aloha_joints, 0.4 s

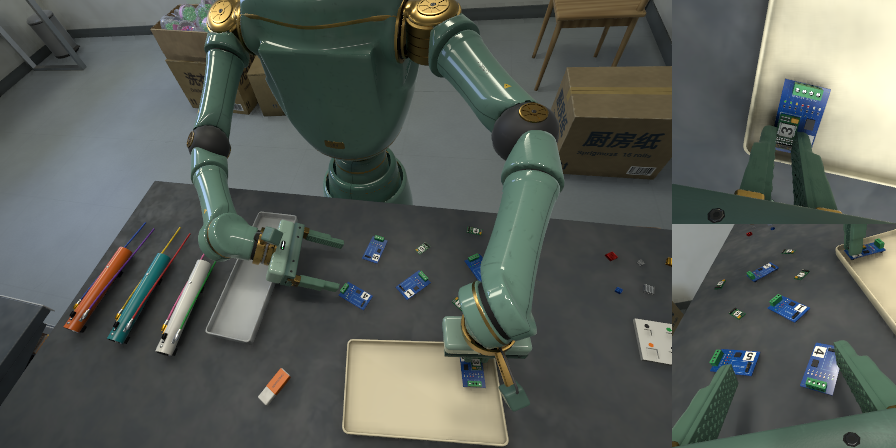R joints 75 -3 -58 52 -98 80 -90, 547 168 69, -24 85 -47, 97 26 -2, 82. L joints 95 44 -86 50 -129 108 -12, 620 443 27, -3 2 -100, 29 -96 -3, 15. Torso joints 249. Camera 820 384 664, -49 -34 -80, -36 92 -17
[1.665, 0.768, -1.497, 0.869, -2.251, 1.879, -0.207, 0.13, 1.311, -0.055, -1.018, 0.914, -1.703, 1.390, -1.579, 0.75, 0.249]

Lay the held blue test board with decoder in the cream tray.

[1.647, 0.768, -1.491, 0.870, -2.247, 1.860, -0.196, 0.00, 1.312, -0.056, -1.018, 0.911, -1.703, 1.391, -1.580, 0.75, 0.249]
